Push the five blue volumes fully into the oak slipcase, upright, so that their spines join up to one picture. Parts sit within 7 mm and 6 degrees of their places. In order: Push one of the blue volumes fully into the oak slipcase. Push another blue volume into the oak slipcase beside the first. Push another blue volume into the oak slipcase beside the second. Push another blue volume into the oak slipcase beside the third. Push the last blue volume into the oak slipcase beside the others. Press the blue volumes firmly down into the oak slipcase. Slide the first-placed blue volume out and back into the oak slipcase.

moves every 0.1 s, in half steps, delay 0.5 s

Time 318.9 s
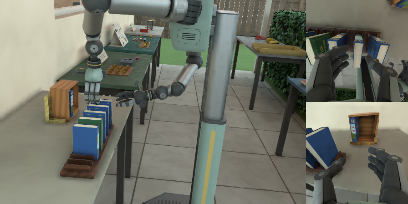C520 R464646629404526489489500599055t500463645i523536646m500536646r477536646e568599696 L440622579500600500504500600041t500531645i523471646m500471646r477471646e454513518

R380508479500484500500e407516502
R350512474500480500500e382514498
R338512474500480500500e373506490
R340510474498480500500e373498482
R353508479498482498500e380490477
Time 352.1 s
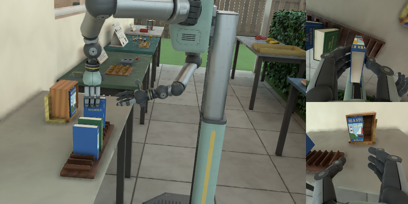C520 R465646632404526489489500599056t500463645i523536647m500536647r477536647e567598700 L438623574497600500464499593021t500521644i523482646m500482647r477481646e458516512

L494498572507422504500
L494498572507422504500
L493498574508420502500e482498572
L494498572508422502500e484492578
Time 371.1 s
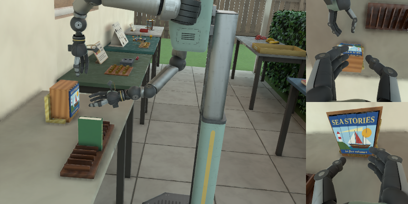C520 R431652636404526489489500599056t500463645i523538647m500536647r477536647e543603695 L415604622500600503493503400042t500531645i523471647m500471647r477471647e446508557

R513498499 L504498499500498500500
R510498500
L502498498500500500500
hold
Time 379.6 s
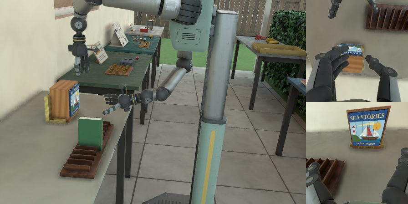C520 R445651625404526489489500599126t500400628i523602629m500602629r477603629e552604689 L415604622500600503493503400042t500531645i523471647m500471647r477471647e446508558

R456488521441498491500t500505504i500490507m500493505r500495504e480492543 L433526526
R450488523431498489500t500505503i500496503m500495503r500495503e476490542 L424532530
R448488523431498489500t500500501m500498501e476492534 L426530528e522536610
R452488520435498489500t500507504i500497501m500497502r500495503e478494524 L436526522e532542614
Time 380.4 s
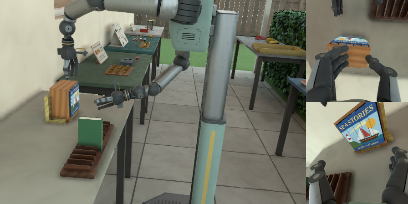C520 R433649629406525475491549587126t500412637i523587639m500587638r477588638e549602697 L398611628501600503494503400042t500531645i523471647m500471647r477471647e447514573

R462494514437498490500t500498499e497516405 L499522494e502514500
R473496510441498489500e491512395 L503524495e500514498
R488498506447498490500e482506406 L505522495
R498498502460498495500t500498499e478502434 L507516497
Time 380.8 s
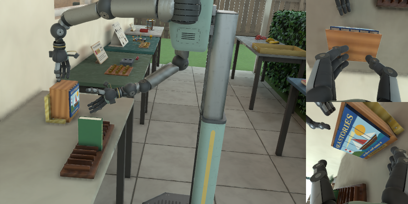C520 R422647633409518463496586551126t500414639i523585640m500587639r477586639e548602697 L388616632501600503493503400042t500531645i523471647m500471647r477471647e454524594

R502498500474498496500 L507508497e497496493
R502498500486500497500e484498478 L509508498
R500500500494500499500 Le497498495
hold
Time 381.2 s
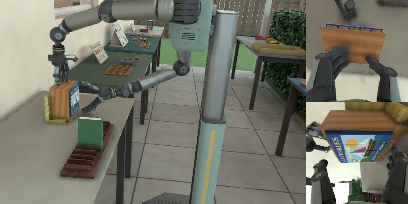C520 R414645636410505456505600501126t500415639i523585641m500585641r477584641e547605674 L387622632501600503494503400042t500531645i523471647m500471647r477471647e456528596

Lm500499500
R500498498500500500500 Lr500500499
hold
hold
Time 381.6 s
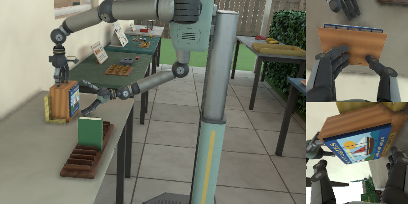C520 R414645636410501456507599488126t500414639i523585641m500585641r477584641e545605668 L387622632500600502494502400042t500531645i523471647m500471647r477471647e455527595

R498500500e490500490 Lr500499500
R496504499e485498486
R490506498e477498493
R484508498500500502500e470498497 L506510499m500499499
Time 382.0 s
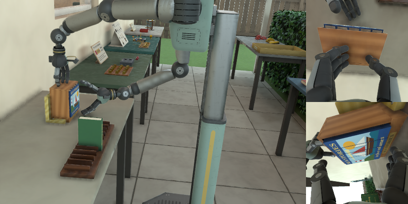C520 R414645636410501456507599488126t500414639i523585641m500585641r477584641e545605668 L387622632500600502494502400042t500531645i523471647m500471647r477472646e455527595

R480504500e466498496 Le502514500
R478502499e468498495
R481500502e474496496
R487500501e480496496 L507512497t500499501m500501501
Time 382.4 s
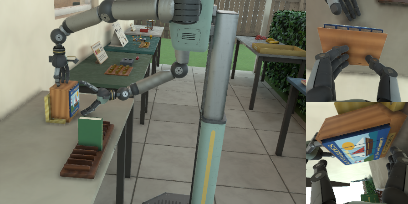C520 R414646636410501456507599488126t500414639i523585641m500585641r477584641e544605666 L387622632500600502494502400042t500531645i523471647m500471647r477471646e455527596

R494498499
hold
hold
Rt500504503i500495503m500494504r500495503 Li500501500
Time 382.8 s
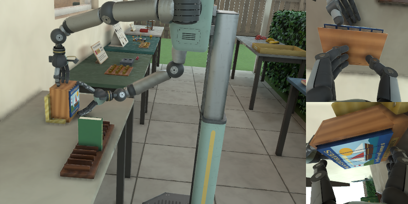C520 R409647636410500456506599487126t500414639i523585641m500585641r477584641e538605665 L387622632500600502494502400043t500531645i523471647m500470646r477471646e456530597

Rt500506504i500493504m500492505r500494504
R500498500t500507504m500492505r500494504
Rt500507504i500494503m500494503r500494503
Rt500507503i500496502m500494502
Rt500519507i500490504m500488504r500490503
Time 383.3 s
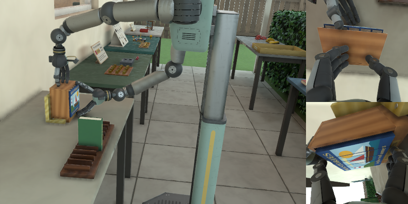C520 R408647636410500456506599487126t500414639i523584641m500585641r477584641e535604664 L387622632500600502494502400042t500531645i523471647m500471647r477471646e456530597

Rt500531509i500483506m500483505r500485505
Rm500486504
Rt500524507i500482507m500491503 L506512499t500499500
Rt500518506i500486506m500493502r500499501 Lm500500499
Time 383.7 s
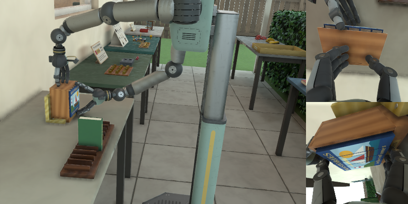C520 R408647637410500456506599487126t500419642i523580643m500576646r477577645e535604664 L387622632500600502494502400042t500531645i523471647m500471647r477471646e456530597

Rt500513504i500488505m500495501r500503499
R496500499t500508503i500490504m500498500r500506498 Li500499500
Rt500505502i500491504m500500499r500507498
Rt500503501i500493503m500501500r500507498 Lm500500501
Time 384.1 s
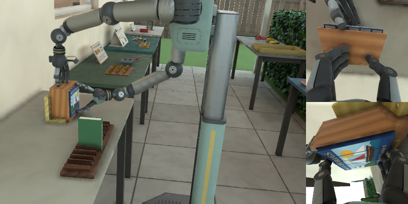C520 R408647637410499456505599487126t500425645i523580643m500569648r477563650e536604664 L387622632500600502493502400042t500531645i523471647m500471647r477471646e456530597

Rt500502501m500502500
Rt500501500i500494502m500502499r500504498
Rt500501500m500502499
Rt500501500i500495502r500502499
Rr500502499 Lt500499501
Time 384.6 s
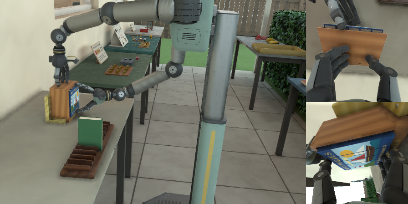C520 R408647637410499456506599487126t500424645i523580644m500570647r477569648e536604664 L387622632500600502493502400042t500531645i523471646m500471646r477471646e456530597

Rt500501501i500496502
hold
Rt500500501
R498498498
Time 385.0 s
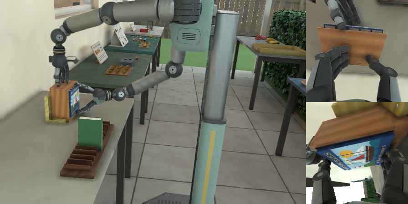C520 R408647637410500456506599487126t500423644i523580644m500571647r477573647e536604664 L387622632500600502493502400042t500531645i523471646m500471647r477471646e456530597

R500496498t500501500
R507496497t500501500i500497502
R513498497
R519500498
R521498499t500502501i500496501m500499500r500499501
R523498497t500501500i500497501m500503499r500501500
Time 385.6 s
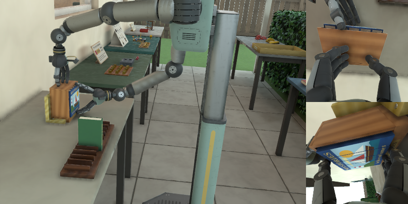C520 R408647637410500456506599487126t500421644i523579644m500572647r477575646e536604664 L387622632500600502494502400042t500531645i523471647m500471647r477471646e456530597

R525500497
R521500499 Lt500499500
R517500498m500501500 Lm500499499
R511500498
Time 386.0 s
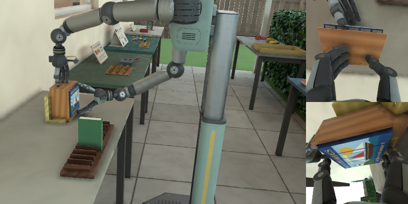C520 R410647636410500456506599487126t500422644i523578645m500572647r477575646e538605664 L387622632500600502494502400042t500531645i523471647m500471647r477471646e456530597

hold
hold
Lm500500501
hold
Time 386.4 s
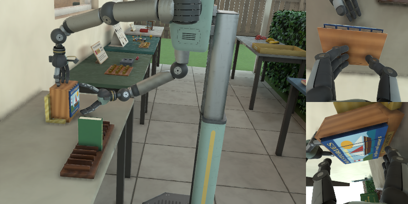C520 R415647636410500456506599487126t500424644i523575646m500575646r477575646e543605662 L387622632500600502494502400042t500531645i523471647m500471647r477471646e456530597

Li500501500
R501500496t500497499i500503499m500503499r500502499 Lm500501500
R500500490t500494497i500506497m500506497r500506497
R497498475t500491494i500509494m500509494r500509494
R496500454t500492495e496498489
R496500438e497498495 Lm500501500
R495500429e497498495
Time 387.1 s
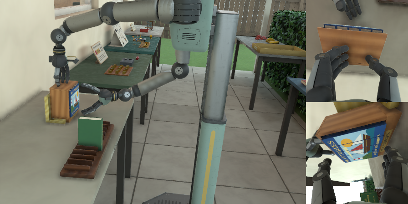C520 R417647636410500456506599487126t500424644i523575646m500575646r477575646e544605662 L387622632500600502494502400043t500531645i523471646m500470647r477471646e456530597

R494500435e491498496
R489500448e482498498
R480500469e473498500 Lm500501500
R470498487e465498502
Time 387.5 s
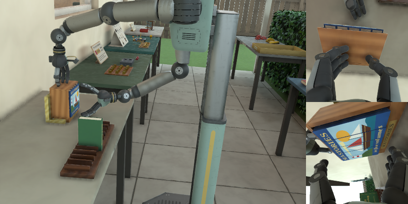C520 R416647629410500455506599487126t500416639i523583641m500583641r477583641e544604660 L387622632500600502494502400043t500531645i523471646m500470647r477471646e456530597

R467498499
R469498503 Li500500501
R477500501t500504503i500498502m500498502r500498502
R488500499t500507505i500495504m500495504r500495504 Lt500498501
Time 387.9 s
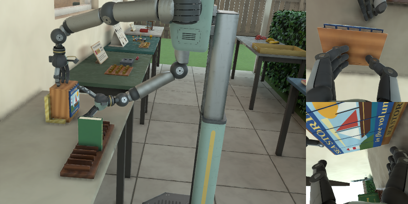C520 R414647616410500456506599487126t500413638i523584640m500584640r477584640e542604660 L387622632500600502494502400042t500531645i523471646m500471647r477471646e456530597

Rt500510506i500492505m500491505r500491505
R500498500t500507504i500495503m500494503r500494503 Li500499500
Rt500507504i500493504m500494503r500494503 Lm500499500
Ri500493503
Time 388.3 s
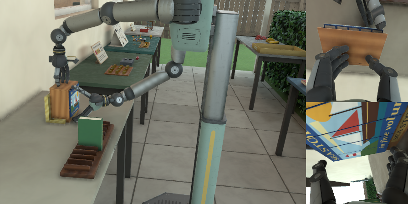C520 R407647616410500456506599487126t500413638i523584640m500584640r477584640e535604660 L387622632500600502494502400042t500531645i523471647m500471647r477471646e456530597

Rm500497502
Rt500503501i500496502m500501500r500501500 Lt500499500
Rt500514505i500491504m500496502r500496502
Rt500527508i500484506m500489504r500489504
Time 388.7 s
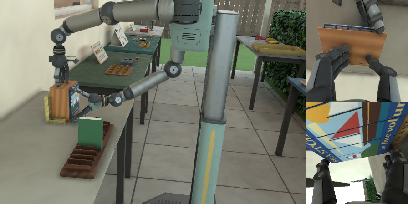C520 R406647616410500456506599487126t500419642i523581643m500577645r477577645e534604660 L387622632500600502494502400041t500530645i523471647m500471647r477471646e456530597

Rt500536509i500478507m500483505r500483505
Rt500532507m500487503r500487503
R500502500t500530507i500476508m500491502r500491502
R502504498t500525506m500497501r500497501 Lt500499500
R509504498t500519505i500480508m500502500r500502500
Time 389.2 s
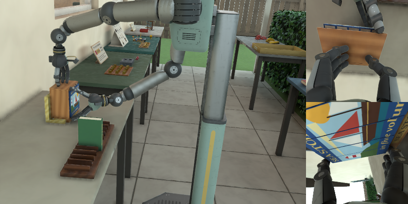C520 R406647616410500456506599487126t500421643i523580644m500575646r477575646e534604660 L387622632500600502494502400042t500530645i523471647m500471647r477471646e456530597

R517504498t500512504i500483507m500507499r500507499
R523506497t500507502i500484506m500508498r500508498
R528506496t500504502i500486506m500508498r500508498
R523504497t500506502i500494502 Lt500499500
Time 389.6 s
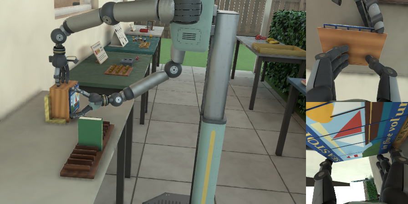C520 R407646616410498456505599487114t500427646i523581643m500559651r477559651e534604660 L387622632500600502493502400042t500530645i523471647m500471647r477471646e456530597

R513498499t500494498i500504498m500507497r500507497
R511498498
R515500499
R516500500 Lt500500501
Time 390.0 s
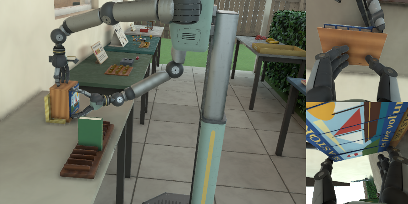C520 R409646616410499456506599487119t500427646i523575646m500564650r477564650e537604660 L387622632500600502494502400042t500531645i523471647m500471647r477471646e456530597

R512498501
hold
hold
R500500498
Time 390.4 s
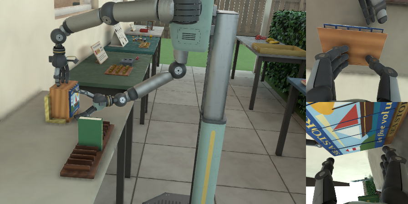C520 R413647615410500456506599488126t500427646i523572647m500572647r477572647e541604659 L387622632500600502494502400042t500531645i523471647m500471647r477471646e456530597

hold
hold
R498498500t500497498i500504499m500504499r500504499
R496500501t500493496i500507497m500507497r500507497
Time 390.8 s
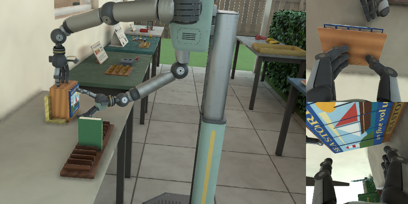C520 R415647615410500456506599487126t500425645i523573646m500573647r477573646e543604659 L387622632500600502494502400042t500531645i523471647m500471647r477471646e456530597

R489500502t500490494i500510494m500510494r500510494
R481500502t500491495i500509495m500509495r500508495
R475498501t500494496m500506496
R475498501r500503498
R475498501i500501499
R479500501t500506504i500496502m500498501r500499501
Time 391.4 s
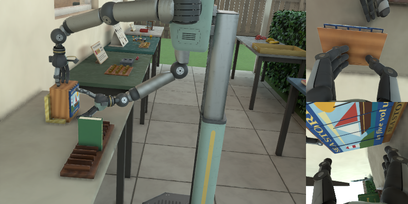C520 R414647615410500456506599487126t500423644i523576646m500576646r477576645e542604659 L387622632500600502494502400042t500531645i523471647m500471647r477471646e456530597

R485500501t500504503i500493504m500495503r500495504
R494500501t500504503i500495503r500491505
R498498500t500505503i500495503m500496503r500494503
Rt500506503i500494503m500496502r500495503
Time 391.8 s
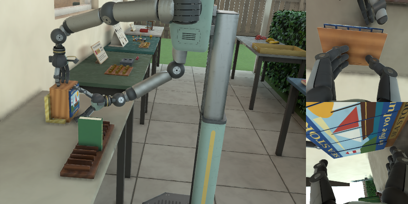C520 R410647616410500456506599487126t500415639i523584641m500584641r477584641e537604659 L387622632500600502494502400042t500531645i523471647m500471647r477471646e456530597

Rm500496503
Rt500506503i500496502m500497501r500499501
R498496500t500518506i500489504m500492503r500492502
Rt500530508i500483506m500486504r500486504
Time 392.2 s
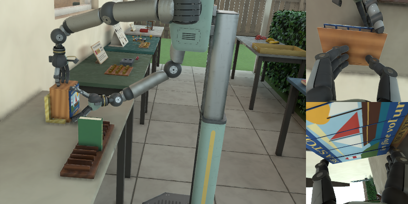C520 R406647616410500456506599487126t500418641i523581643m500581643r477580643e534603660 L387622632500600502494502400042t500531645i523471647m500471647r477471646e456530597

Rt500530508i500482506m500487504
Rt500525507i500479507m500490503r500491503
R502504498t500517505i500482507m500498501r500498501 Lt500499501
R509504498t500511504i500484507m500503500r500502500
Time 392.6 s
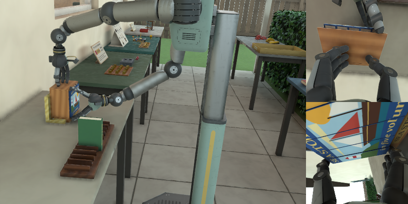C520 R406647616410500456506599487126t500420643i523580643m500577645r477576646e534603660 L387622632500600502493502400042t500531645i523471647m500471647r477471646e456530597

R509502496t500507503i500487506m500506499r500506499
R509502496t500503501i500488505m500507498r500507498
Rt500502501i500489505m500506498r500506498
Rt500501500i500490504m500505498r500505498
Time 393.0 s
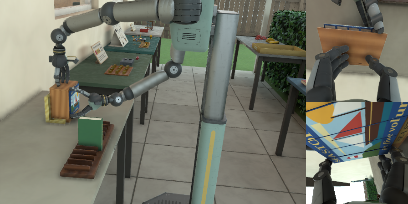C520 R407646616410499456505599487120t500426645i523581643m500564649r477563650e534603660 L387622632500600502493502400042t500531645i523471647m500471647r477471646e456530597

Rt500501501i500492504r500504499
Rt500501501i500493503m500503499r500503499
Rt500501501i500495502
Rt500501500i500499500m500499500r500499500
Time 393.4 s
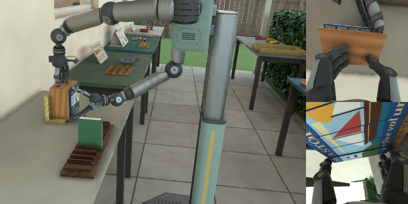C520 R407647616410499456505599487126t500425645i523581643m500568649r477567649e535604659 L387622632500600502494502400042t500530645i523471647m500471647r477471646e456530597

Rt500501500i500501499
Rt500500499i500501499m500499500
R502500500t500499500i500501500m500501500r500501500 Lt500501500
Rt500498499i500501499m500502499 Lt500501500
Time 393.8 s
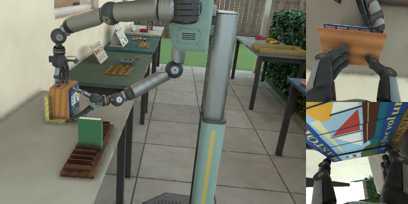C520 R408647616410500456506599488126t500422644i523579645m500573647r477573647e536604659 L387622632500600502494502400042t500530645i523471647m500471647r477471646e456530598

Rt500497498i500503498m500504498r500504498
Rt500494496i500505496m500508496r500508496
Rm500509496r500509495
Ri500502499
Rt500498499i500499501m500504498 Lt500500501
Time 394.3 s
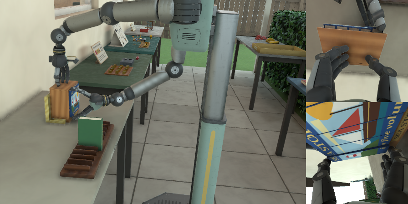C520 R408647616410500456506599487126t500422643i523581643m500572647r477572647e536604659 L387622632500600502494502400042t500530645i523471647m500471647r477471646e456530597

Rr500502498
Ri500498501m500501499
hold
Rr500501500
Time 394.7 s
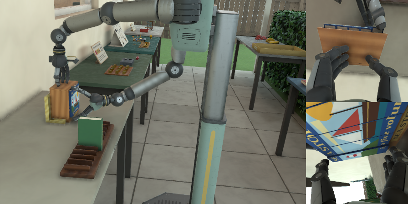C520 R408647616410500456506599487126t500417641i523585640m500579644r477578644e536604659 L387622632500600502494502400042t500531645i523471647m500471647r477471646e456530597

hold
R498498498
R495500497
R491500496t500504502i500498501m500498501r500498501 Lt500499500
R492500498t500507504i500494503m500494503r500494503e486500509
R494498499t500510505i500491505m500491505r500491505e489500512
Ri500495502m500495502r500495502
